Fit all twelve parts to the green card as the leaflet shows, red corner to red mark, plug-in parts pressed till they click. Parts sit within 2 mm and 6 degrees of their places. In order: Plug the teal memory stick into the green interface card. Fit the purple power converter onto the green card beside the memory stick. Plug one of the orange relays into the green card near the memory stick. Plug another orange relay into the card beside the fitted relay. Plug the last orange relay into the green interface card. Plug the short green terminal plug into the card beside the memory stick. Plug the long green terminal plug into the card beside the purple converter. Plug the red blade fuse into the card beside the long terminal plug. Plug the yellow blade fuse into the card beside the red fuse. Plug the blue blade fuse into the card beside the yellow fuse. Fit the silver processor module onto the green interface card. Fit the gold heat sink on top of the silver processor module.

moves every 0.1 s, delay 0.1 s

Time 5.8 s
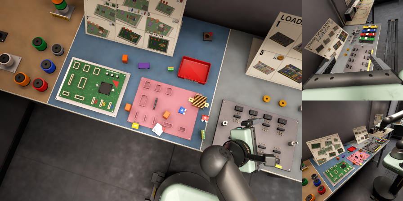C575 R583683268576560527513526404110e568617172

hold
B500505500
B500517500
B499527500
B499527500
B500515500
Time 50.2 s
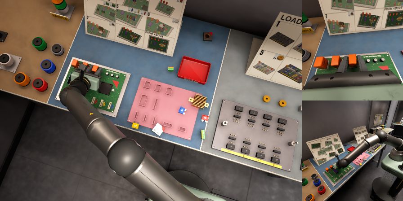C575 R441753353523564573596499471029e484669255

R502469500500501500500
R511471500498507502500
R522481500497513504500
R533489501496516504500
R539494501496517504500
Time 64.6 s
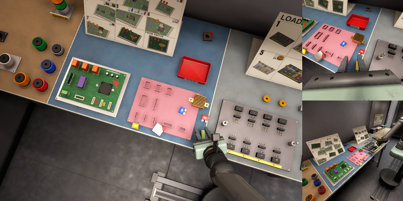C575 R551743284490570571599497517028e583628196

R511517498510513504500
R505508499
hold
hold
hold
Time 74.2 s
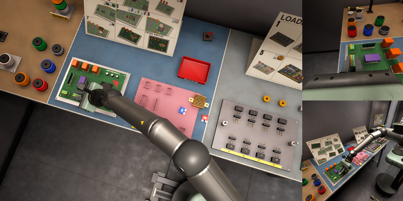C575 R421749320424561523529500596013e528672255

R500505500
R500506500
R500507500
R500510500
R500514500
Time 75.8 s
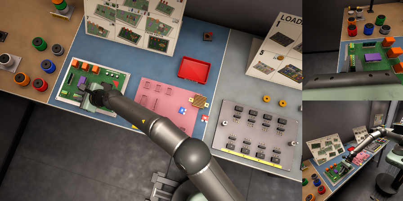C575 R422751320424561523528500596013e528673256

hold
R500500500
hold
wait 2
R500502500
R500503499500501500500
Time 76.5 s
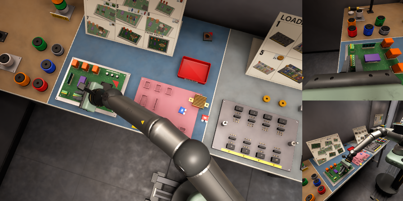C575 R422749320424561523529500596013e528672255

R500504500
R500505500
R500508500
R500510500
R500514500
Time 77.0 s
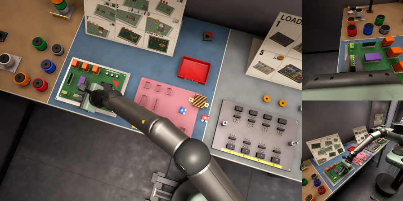C575 R422751320424560524529499596013e528673256

R500517500
R500516500
hold
hold
R500507500
R500502500499500499510
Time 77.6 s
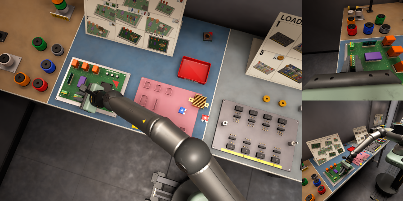C575 R422752320424560524529499596013e528674257

R500500499
R500496500
R500489500
R503482500499500500500
R515480497492503499500
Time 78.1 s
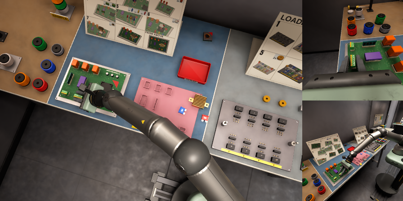C575 R422751320424561523529500596023e528673255

R530483495483507497520
R543489493480508496500
R552496492480508496500
R556501493480509495500e523475498
R555502492480509494500
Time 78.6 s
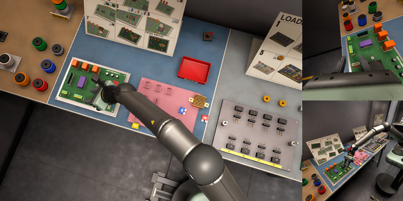C575 R440743317429569513541524588043e534658251

R555503491480509493500
R556503491481509492500
R556502491481510491500
R556502491482510491500
R556502491482510491500
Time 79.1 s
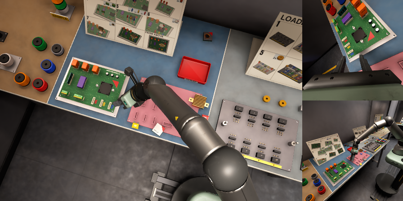C575 R471744313440580498560546565043e544647248

R557502492482510490500
R557502492483510489500
R556502491484511488500
R556501491484511487500
R557501491485511487500
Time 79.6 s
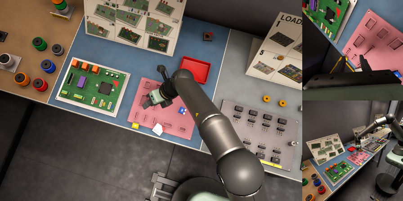C575 R502745308454587482580549535043e550642247

R557502491486511487500
R556501491486511487500
R556501492487512486500
R557502492488512485500
R556504492488512485500
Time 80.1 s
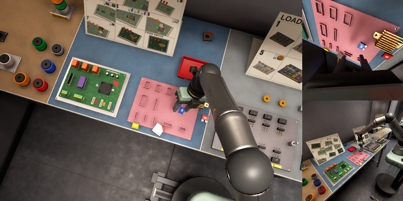C575 R533745303470590467594533504043e554641248

R554509492489512485500
R542515494490513484500
R526519496491512485500
R512514498495507490500
hold
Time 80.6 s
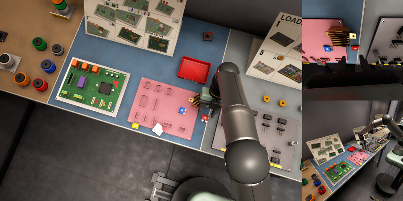C575 R557751299486588454597503476043e554646253

hold
R500500500
R500501500
R500508499
R500516499
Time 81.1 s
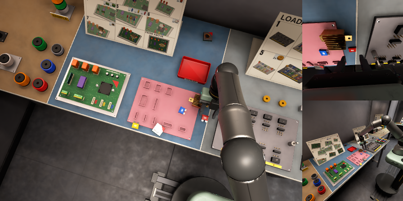C575 R558752299488588454597500475043e553647254

R500519499
R500518500
R500513501
R500508500
R500504500
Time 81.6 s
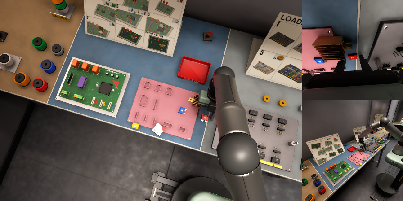C575 R558761299488588454597500475043e552652257

R500501500
hold
hold
R500500500500500500460
R500500500500500500460
R500501500500500500463
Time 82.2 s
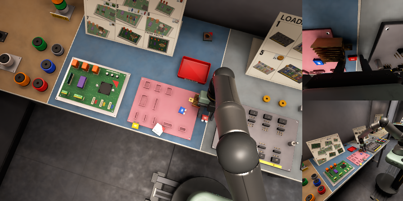C575 R558762299488588454597500475038e552652258

hold
R500497500
R500490500
R500482500
R500476500
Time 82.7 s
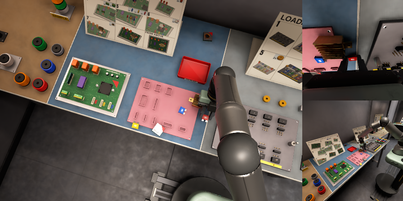C575 R558759299488588454597500475028e553651257

R500479500
R500489500
hold
hold
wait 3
R501501500
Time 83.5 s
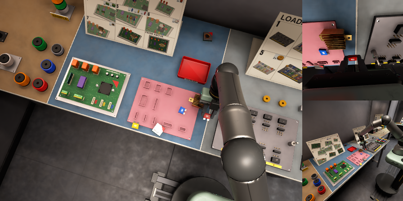C575 R558752299488588454597500475028e553647254

hold
hold
hold
R486488503505499508500
R471478505510497516500
R459482506512495519500
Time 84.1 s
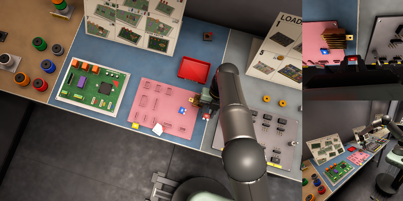C575 R556750300484588456597506475028e555645252

R450491508513494519500
R446496508515492519500
R445497507516491518500
R445498509517491517500
R445499508518490517500
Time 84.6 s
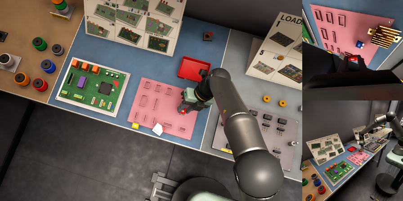C575 R529744303457587475590543495028e558638246

R446499508519489516500
R446499509520489514500
R446499508521490512500
R446499508522490511500
R446499508522489510500
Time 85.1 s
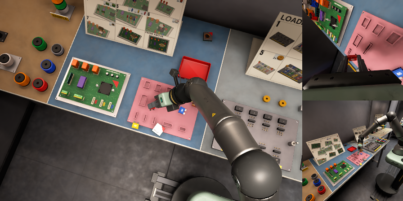C575 R499743308437577494572561532028e556639246

R447499508522489509500
R447498508523489508500e489511507
R447498508524489507500e487514507
R447499507524489505500e486516508
R448499507524490504500e485518509
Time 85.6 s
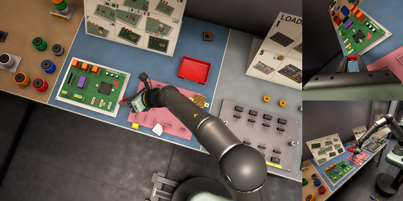C575 R469742312425565510552549570028e551644250

R448501507524490504500e482520509
R450504507525490503500e480523509
R460509506525490501500
R473514504523491500500
R486516502514495501500
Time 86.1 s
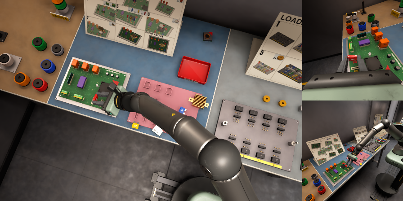C575 R442744316418553522533512594028e541656254

R496515501505498501500
hold
R500502500
hold
hold
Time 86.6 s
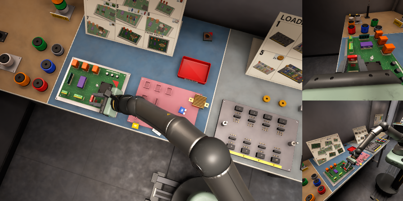C575 R439749316417550525528500596028e538661255

R500502500
R500504500500501499500
R500505500
R500506500
R500507500
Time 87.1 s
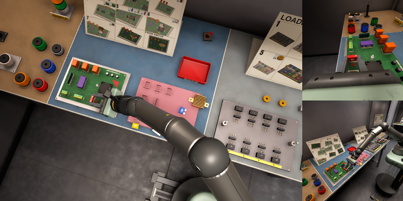C575 R439751316417550525529500596028e537661255

R500510500
R500513500
R500515500
R500515500
hold
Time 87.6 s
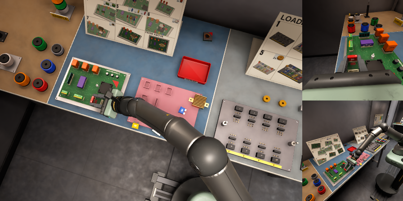C575 R439753316416548526529499596028e536663256

hold
R500506500
R500502500499500497510
R500501500499500498509
R500500500
hold
